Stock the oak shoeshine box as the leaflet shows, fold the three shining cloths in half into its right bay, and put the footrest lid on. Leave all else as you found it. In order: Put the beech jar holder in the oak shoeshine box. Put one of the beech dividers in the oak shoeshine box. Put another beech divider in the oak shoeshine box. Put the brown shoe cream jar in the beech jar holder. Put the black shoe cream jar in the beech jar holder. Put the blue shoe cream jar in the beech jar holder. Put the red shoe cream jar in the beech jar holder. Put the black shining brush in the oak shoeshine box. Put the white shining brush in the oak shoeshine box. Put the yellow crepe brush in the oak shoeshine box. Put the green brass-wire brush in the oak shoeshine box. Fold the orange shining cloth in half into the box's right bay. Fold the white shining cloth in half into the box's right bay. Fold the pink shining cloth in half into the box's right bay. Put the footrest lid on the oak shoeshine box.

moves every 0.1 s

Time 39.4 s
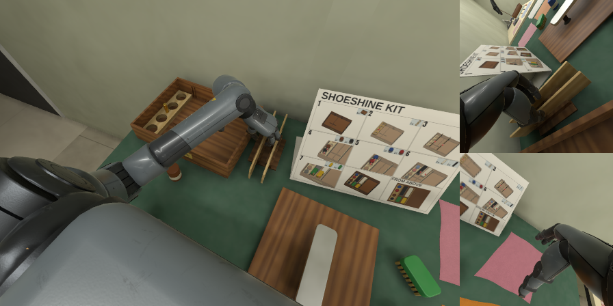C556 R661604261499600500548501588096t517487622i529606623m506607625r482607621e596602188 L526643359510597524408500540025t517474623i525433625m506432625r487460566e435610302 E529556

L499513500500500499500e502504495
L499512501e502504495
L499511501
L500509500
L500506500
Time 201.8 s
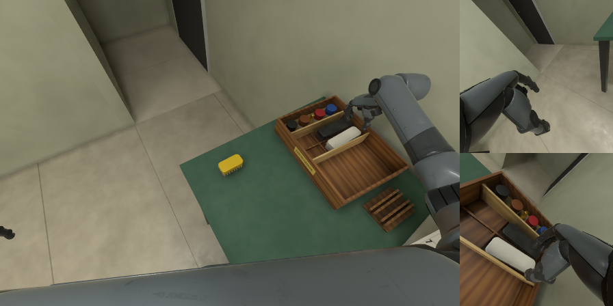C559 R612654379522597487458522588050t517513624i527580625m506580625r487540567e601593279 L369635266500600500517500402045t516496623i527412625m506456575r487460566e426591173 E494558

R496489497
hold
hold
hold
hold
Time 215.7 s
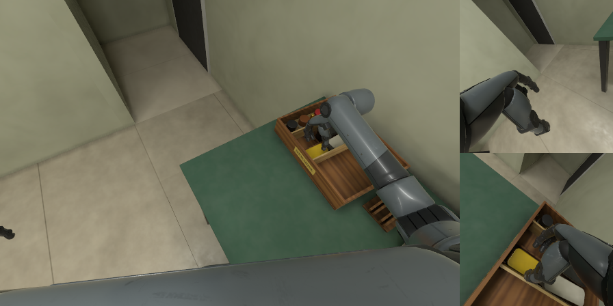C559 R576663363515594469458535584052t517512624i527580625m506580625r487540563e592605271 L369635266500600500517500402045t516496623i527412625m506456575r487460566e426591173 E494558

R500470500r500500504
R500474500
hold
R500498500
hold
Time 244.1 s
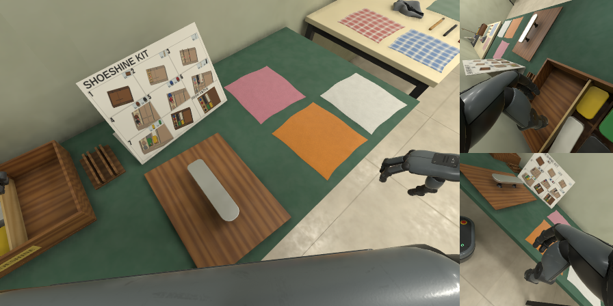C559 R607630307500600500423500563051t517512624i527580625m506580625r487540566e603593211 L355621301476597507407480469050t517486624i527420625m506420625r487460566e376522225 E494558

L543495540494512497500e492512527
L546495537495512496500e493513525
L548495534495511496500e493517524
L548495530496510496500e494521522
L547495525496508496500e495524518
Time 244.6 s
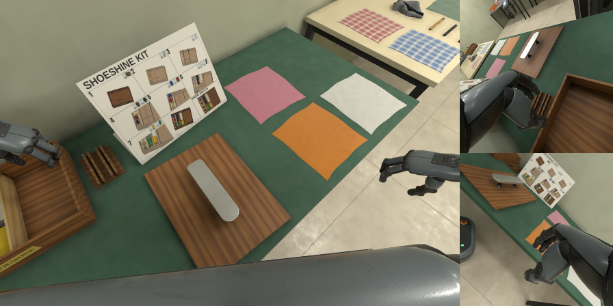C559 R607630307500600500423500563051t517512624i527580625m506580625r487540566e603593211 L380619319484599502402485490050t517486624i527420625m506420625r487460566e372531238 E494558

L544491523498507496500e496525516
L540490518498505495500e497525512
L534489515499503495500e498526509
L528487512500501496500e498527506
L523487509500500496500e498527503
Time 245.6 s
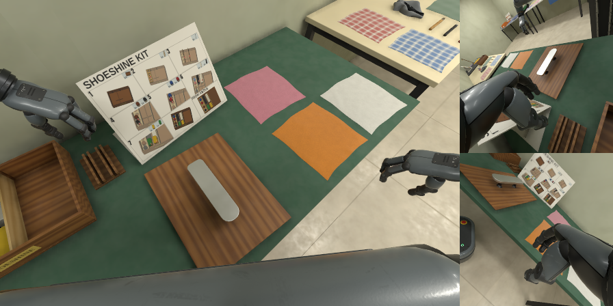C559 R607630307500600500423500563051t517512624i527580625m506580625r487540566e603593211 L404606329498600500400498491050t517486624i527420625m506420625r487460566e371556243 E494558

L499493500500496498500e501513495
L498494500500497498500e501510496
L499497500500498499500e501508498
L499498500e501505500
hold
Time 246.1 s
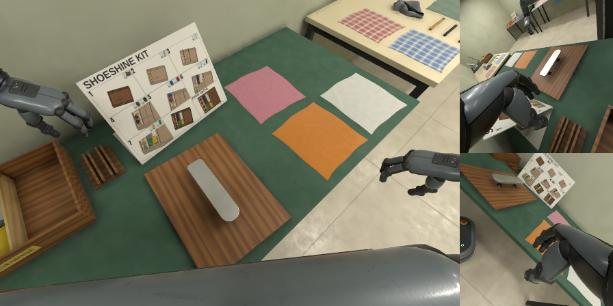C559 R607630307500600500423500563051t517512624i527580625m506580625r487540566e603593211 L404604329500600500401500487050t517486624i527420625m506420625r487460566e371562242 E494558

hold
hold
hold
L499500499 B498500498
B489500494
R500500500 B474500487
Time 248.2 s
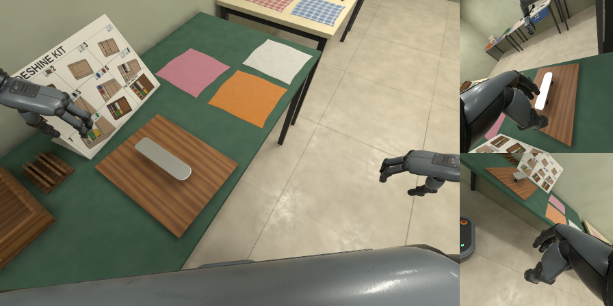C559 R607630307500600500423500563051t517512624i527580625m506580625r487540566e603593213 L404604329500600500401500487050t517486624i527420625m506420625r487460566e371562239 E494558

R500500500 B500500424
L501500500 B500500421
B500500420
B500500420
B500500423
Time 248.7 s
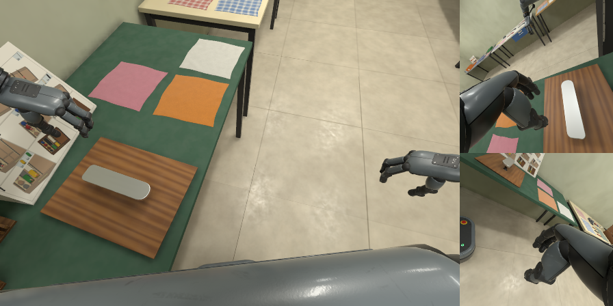C559 R607630306500600500423500563051t517512624i527580625m506580625r487540566e603593214 L404604330500600500401500487050t517486624i527420625m506420625r487460566e371562239 E494558

B500500428
B500500434
B500500442
B500500451
L499500499 B500500461
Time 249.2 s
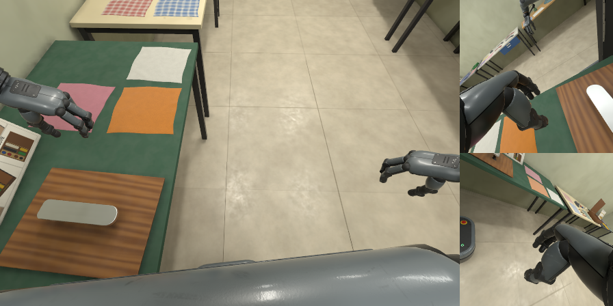C559 R607630306500600500423500563051t517512624i527580625m506580625r487540566e603593212 L404604329500600500401500487050t517486624i527420625m506420625r487460566e371562241 E494558

R499499501 B500500472
L499500499 B500500484
R499500501 L498500499 B501500495
B508500502
B520500504
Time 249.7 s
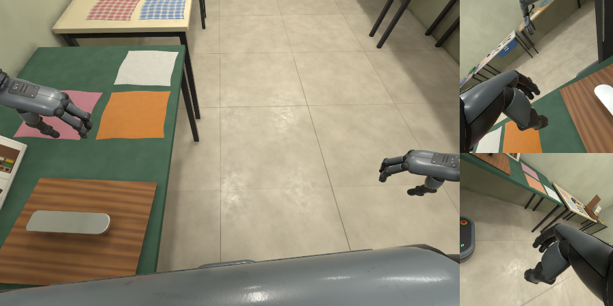C558 R607630307500600500423500563051t517512624i527580625m506580625r487540566e603593211 L403604330500600500401500487050t517486624i527420625m506420625r487460566e371562243 E494558

B531500505
B541500506
B551501508
B558501508
B563501508
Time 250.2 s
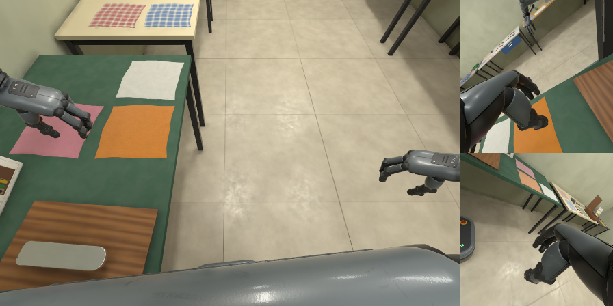C559 R607630307500600500423500563051t517512624i527580625m506580625r487540566e603593208 L403604329500600500401500487050t517486624i527420625m506420625r487460566e372562239 E494558

B565500507
B567501508
B565501509
B562501509
B556500505
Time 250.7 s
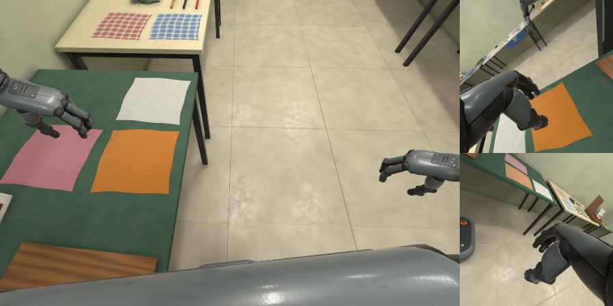C559 R607630307500600500423500563051t517512624i527580625m506580625r487540566e603593207 L403604329500600500401500487050t517486624i527420625m506420625r487460566e372562238 E494558

B550500505
B540500505
B530500505
B518500502
hold
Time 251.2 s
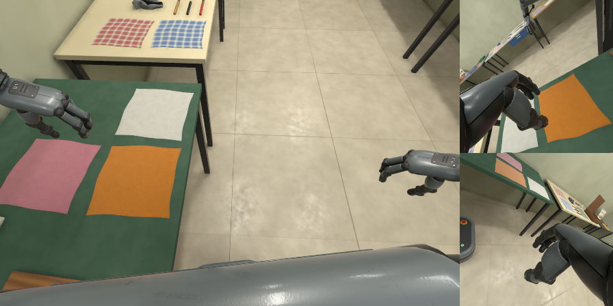C559 R607630306500600499423500563051t517512624i527580625m506580625r487540566e603593209 L403605329500600499401500487050t517486624i527420625m506420625r487460566e372562241 E494558

L501498496
hold
hold
hold
hold
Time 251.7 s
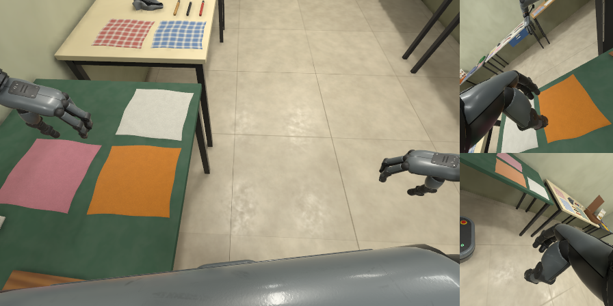C559 R607630307500600500423500563051t517512624i527580625m506580625r487540566e603593211 L404604329500600500401500487050t517486624i527420625m506420625r487460566e371562242 E494558

hold
hold
R493498505500499500500m500501500 L501501500t500501500i500499500m500499500
R485497513500498500500 L502503503500501500500
R475495520500497500500 L502506506
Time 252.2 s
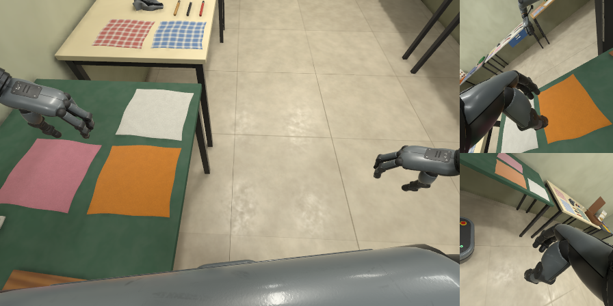C559 R603629310500600500421500562052t517512624i527580625m506581625r487540566e604593213 L404605330500600500401500488051t517487624i527419625m506419625r487460566e371562243 E494558

R468493525500496500500 L503507507500501500500
R462492528500496500500 L504508506500502500500
R458492529500495500500 L505509506500502500500
R457492528500495500500 L505509507500502500500
R456493527500495500500 L505509507
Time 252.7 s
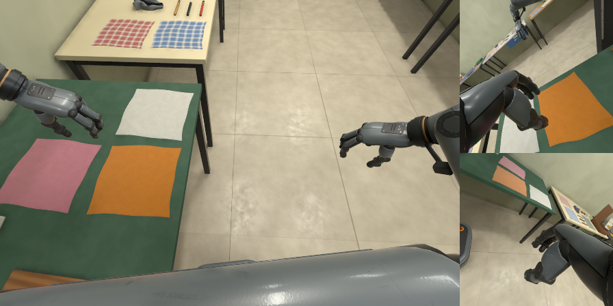C559 R581625325500600499416501555052t517512624i527580625m506581625r487540566e608595227 L406610333500600499400500491051t516487624i527419625m506419625r487460566e373566247 E494558

R456494525501495501500 L505509507501502500500
R456494523501495501500 L505510506
R456495519501495500500 L504509506500502500500
R456496517501495500500 L504509506500502500500
R456497515500495501500e492507531 L504509507500502500500
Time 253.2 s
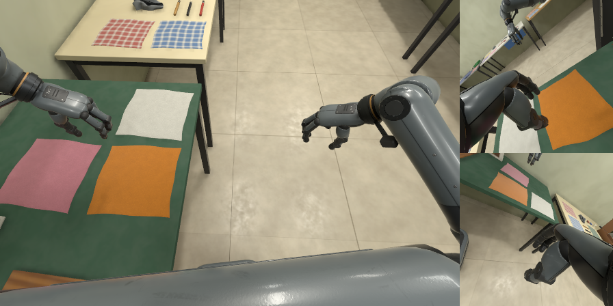C559 R557623336500600500411501546052t517512624i527580625m506581625r487540566e609597245 L409615337500600500400500495051t516487624i527419625m506419625r487460566e375570251 E494558

R456497512500495501500e490508530 L505510506
R456498508501495500500e489507527 L505510506500502500500
R456498505501495500500 L505510505
R455499501500495501500 L504509505501502500500
R455500498500495501500 L504510505
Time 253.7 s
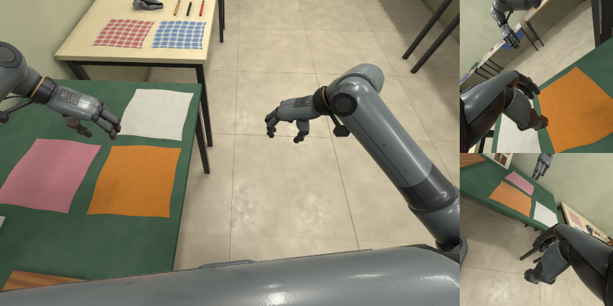C559 R533622339500600499407500538052t517512624i527580625m506581625r487540566e603600261 L412620340500600500400500498051t516487624i527419625m506419625r487460566e377573255 E494558

R455501496501495500500 L505510506500502500500
R454502495500495500500 L505509506500502500500
R453502493500494501500 L505510505500502500500
R453503492500494501500 L504510505
R453504490500494500500e475510517 L504510504500502500500
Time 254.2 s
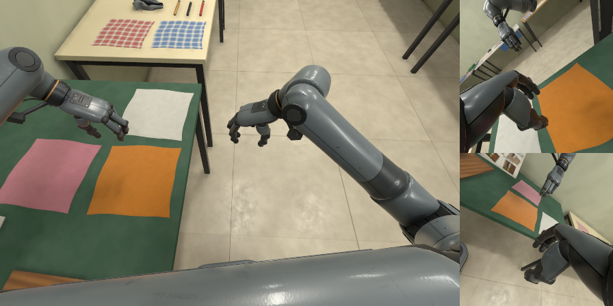C559 R508623336500600500404501528052t517512624i527580625m506581625r487540566e594603272 L414626343500600500400500501051t516487624i527419625m506419625r487460566e380576259 E494558

R452505489500494500500 L505510504
R451505488501494501500 L504510504501502500500
R452505488501495501500 L504510505
R453506487500495501500 L505510504500501500500
R453507486500494500500 L505510504
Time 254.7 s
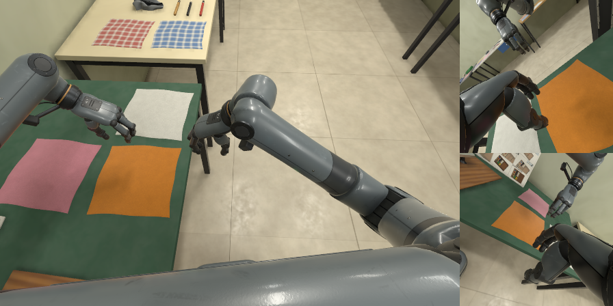C559 R482626329500600500402500518052t517512624i527580625m506581625r487540566e579607281 L417631345500600500400500504051t516487624i527419625m506419625r487460566e382579262 E494558

R453507486500494500500 L505510504
R454507486500495501500 L504511504
R456507486500495501500 L504511504
R456508486500495501500 L505510503
R457510486 L505510503
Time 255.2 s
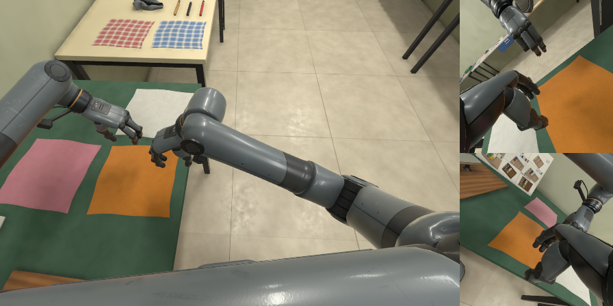C559 R457630322500600500400500508052t517512624i527580625m506581625r487540566e562608288 L419637347500600500400500504051t516487624i527419625m506419625r487460566e385581264 E494558

R458512484500498500500e472498507 L505511504
R458514484e479489516 L505511504
R459517484501499501500e482482523 L504511503
R461520483e479485517 L504511503
R462522482500499501500e473494504 L505511503
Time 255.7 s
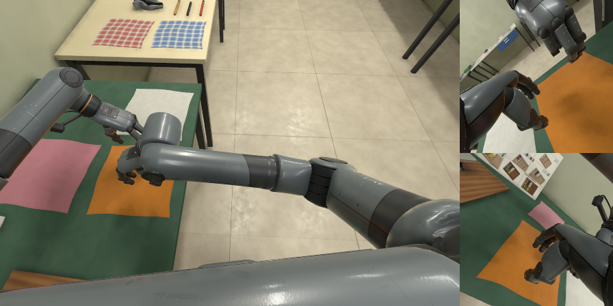C559 R435639312501600500400501505052t517512624i527580625m506581625r487540566e548602296 L422643349500600500400500504051t516487624i527419625m506419625r487460566e387584266 E494558

R464520482 L504510502
R468519483 L503509501
R476515487 L503507501
R484511491500499501500 L503505502
R492506496
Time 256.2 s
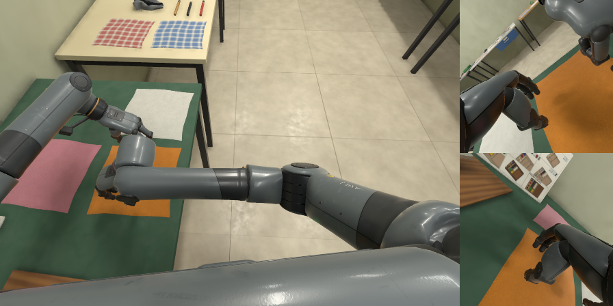C559 R422647305500600500400500504052t517512624i527580625m506581625r487540566e535602293 L423647350500600500400500504051t516487624i527419625m506419625r487460566e389586268 E494558

hold
R500500500
hold
L500500499
R500502499 L500502499
R499504499 L500504500
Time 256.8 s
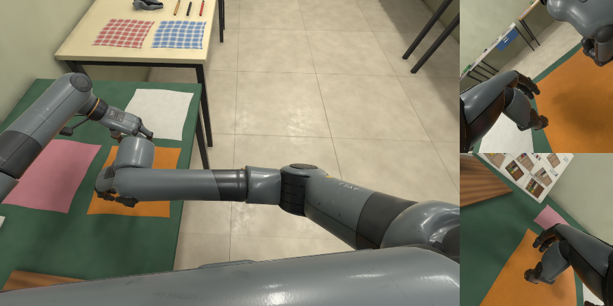C559 R421648305500600500400500504052t517512624i527580625m506581625r487540566e535602292 L423648350500600500400500504051t516487624i527419625m506419625r487460566e389586268 E494558

R499506498 L500507500
R498507498 L500509500
R498508498e498499500 L500510499
R498509498e498496503 L500511499500499500500
R498509498e499496505 L500512499
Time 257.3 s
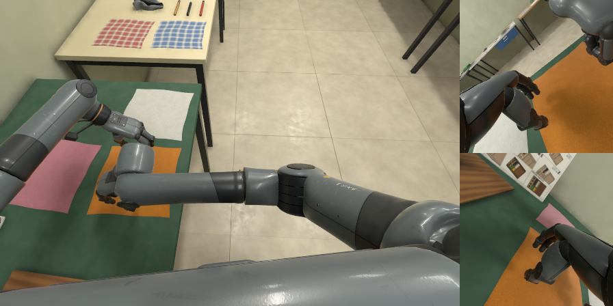C559 R420652304500600500400500504052t517512624i527580625m506581625r487540566e534602292 L423653350500600500400500503051t516487624i527419625m506419625r487460566e391587268 E494558

R499510499e499497504 L500512500
R500510500 L500511500
R500510500 L500511500
R499509499e499499501 L500511499
R500508500e499496504 L500509500
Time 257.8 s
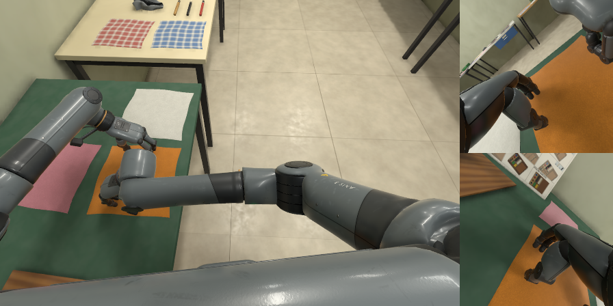C559 R420657304500600500400500503052t517512624i527580625m506581625r487540566e533601293 L423659350500600500400500503051t516487624i527419625m506419625r487460566e392589269 E494558

R500506500e500495505 L500507500
R500504500e500496504 L500505500
Re500498503
hold
R501500500
hold
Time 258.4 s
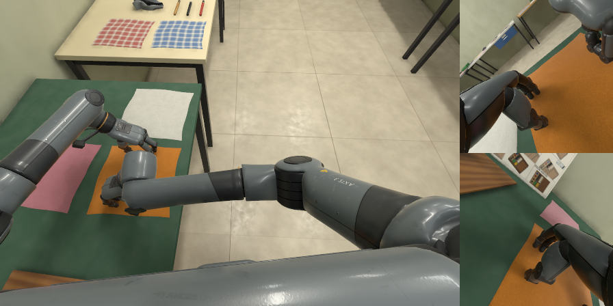C559 R420659304500600500400500503052t517512624i527580625m506581625r487540566e533599295 L423661350500600500400500503051t516487624i527419625m506419625r487460566e393590269 E494558

hold
R500500500
R500501500 L500501500
R500502500 L500502500
R500503500
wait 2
Ri500501500 L500501500
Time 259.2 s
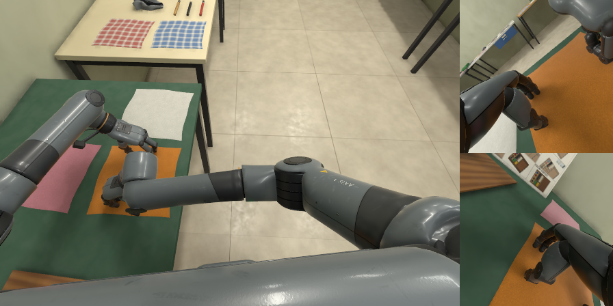C559 R420660304500600500400500503052t517512624i527580625m506581625r487540566e533599294 L423661350500600500400500503051t516487624i527419625m506419625r487460566e393590269 E494558

R500501500 L500502500
L500502500
hold
Lm500499500
hold
Rt500503500i500498500m500498500 Lt500498500i500502500m500502500
Rt500508499i500496499m500496499r500500499 Lt501493499i500504499m500504499
Rt501517498i499492499m500492498r500500497 Lt501486498i499507499m500507499r500500497
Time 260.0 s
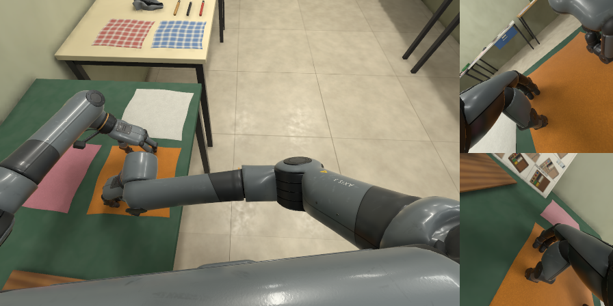C559 R420660304500600500400500503045t517517623i526578624m506579624r487540566e533599294 L423662350500600500400500503046t517484624i526421625m506421624r487460566e394590269 E494558

R500501500t501521496i499489498m500489497 L500502500500500500500t501481497i499510499m500509498
Ri499490499m500490499r500500497 Lt501482496i499510499m500509498r500500497
Rt500507499i499492500r500500497 Lt501489498i499509499m500507499r500500497
Rt499485503i501506501m500506502r500500503 Lt499513502i500497501m500495502r500500503
Ri501509501 Li501494501m500493502r500500504
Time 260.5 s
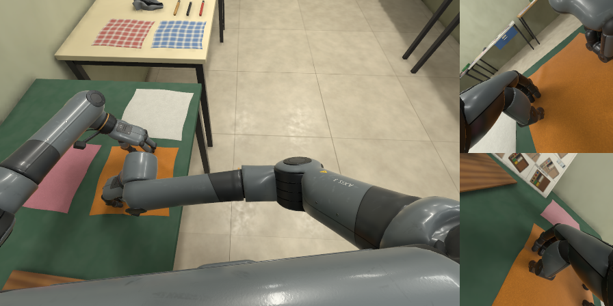C559 R420660304500600500400500503027t517527622i526570624m506572624r487540564e533599294 L423662350500600500400500503028t517473622i526429624m506428624r487460564e394590269 E494558

Ri501510501 Li501493501
R500501500t500494501i501508501 Li501493501
Rt500496501
Rt500497500 Lt500502500i501493500
Rt500501500i500499500m500498500 Lt500499500i500498500m500502500
Rt500505499m500499500 Lt500495500i500502500m500501500
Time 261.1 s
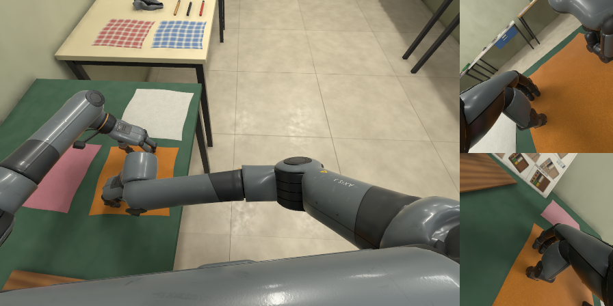C559 R420660304500600500400500503041t517519624i526577625m506575624r487540566e533599294 L423662350500600500400500503040t517482623i526425624m506425624r487460566e394590269 E494558

Rt501512498i500495499m500496499r500500498 Lt501488498i499506499m500504499r500500498
Rt501518496i499491498m500494498r500500497 Lt501482497i499509499m500507499r500500497
Rt502520495i499489498m500491498 Lt502480495i499512498m500509498
Rt502518495i499489498m500491498r500500497 Lt502483495i499512498m500509498r500500497
Rt501509498m500494499r500500497 Lt501492498r500500497
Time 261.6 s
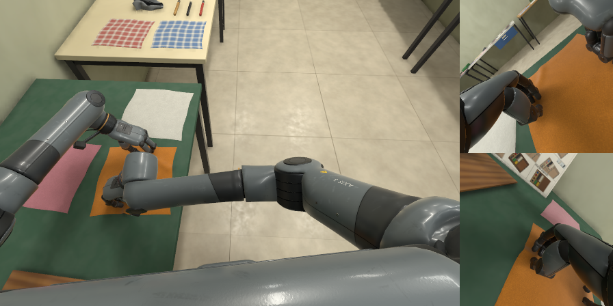C559 R420660304500600500400500503008t519541619i525566623m506566622r487540563e533600294 L423662350500600500400500503007t519459619i525436623m506434622r487460563e394590269 E494558

Rt498484505i500502502m500502503r500500504 Lt498515505i500496502m500498503r500500503
Rt498483506m500503503r500500505 Lt498515506i500496503m500497503
Rt499489504i500505502m500504502 Lt499510504i500496502m500498502
Rt500495501i500500501m500500501 Lt499504501i500497501r500500502
Rt500500501i500497500m500496500 Lt500499500i500499500
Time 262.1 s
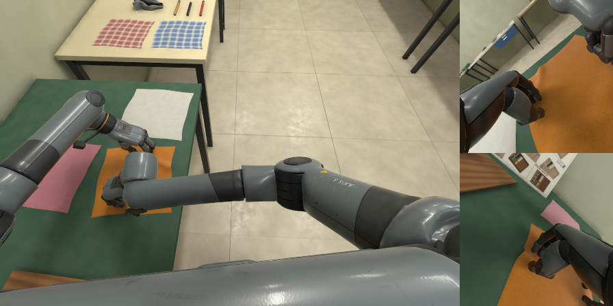C559 R420660304500600500400500503019t517530623i525566624m506566625r487540567e533599295 L423662350500600500400500503017t517469623i525437624m506434624r487460567e394590269 E494558

Rt500509498i500497499m500496499r500500499 Lt500493498i500503499m500503499r500500499
Rt502519495i499493498m500492497r500500497 Lt501488497i500505499m500506498r500500497
Rt502524492i499491497m500491496 Lt501486496i499507499m500507498
Rt501513495i500494498m500494498r500500497 Lt501492498i500505499m500504499r500500497
Rt499485504i500504502m500504503r500500502 Lt499510503i500497501m500498502r500500503
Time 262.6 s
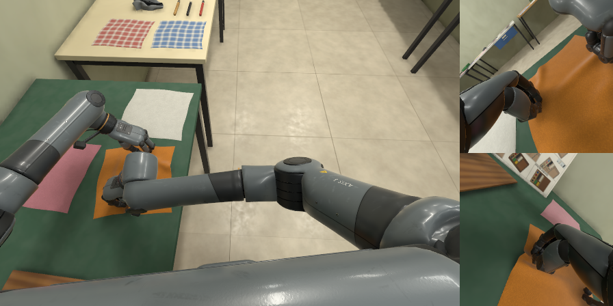C559 R420660304500600500400500503000t518548618i525559622m506557621r487540563e533600294 L423662350500600500400500503000t518456620i525441624m506441623r487460563e394590269 E494558

Rt499484505i500502502m500504503 Lt499511504i500497501r500500503
Rt500494503i500502501m500502501r500500502 Lt499505502i500500501m500499501r500500502
Rt501511497i500498499m500495498r500500498 Lt500493498i500504499m500503499r500499498
Rt501516495i500496498m500493497r500500497 L500502500t501490497i500505499m500505498r500500497
Rt502519492i499492497m500491496r500500497 Lt502485494i499508497m500508497r500500497
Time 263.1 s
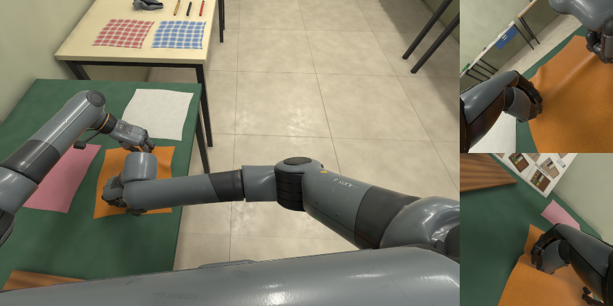C559 R420660304500600500400500503000t518547620i525558623m506555622r487540564e533600294 L423662350500600500400500503000t518457621i525442624m506442623r487460564e394590269 E494558

Rt502514494r500500497 Lt502484493i499510496m500508496r500500497
Ri499492498m500495498r500500497 Lt502486494i499510496m500507497r500500497
Rr500500497 Lr500500497
Rt499490505i500503502m500504504r500500505 Lr500500497
R500501500t499493504i500499501m500501503 Lt499511505i500498502m500496504r500500506
